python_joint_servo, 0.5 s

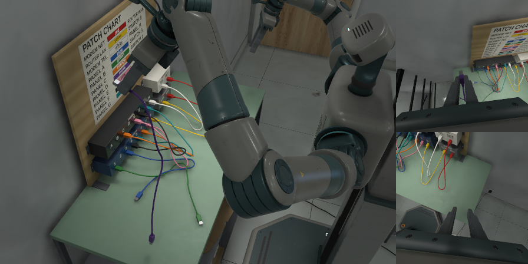R joints 100 83 -69 127 -79 98 -150, 453 -436 271, 30 8 -95, 26 -97 0, 34. L joints 144 53 -96 90 -78 100 -143, 585 388 574, 57 0 -82, 0 -100 0, 14. Torso joints 633. Base. Camera 211 977 1054, 24 -70 -67, -94 -34 2
right.servo_j([1.740, 1.454, -1.200, 2.210, -1.381, 1.713, -2.612])
right.gripper.move(0.034)
left.servo_j([2.520, 0.929, -1.678, 1.569, -1.361, 1.738, -2.496])
left.gripper.move(0.014)
torso.move(0.633)
base.move(0.000, 0.000, 0.000)

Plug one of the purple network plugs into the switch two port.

left.gripper.move(0.000)
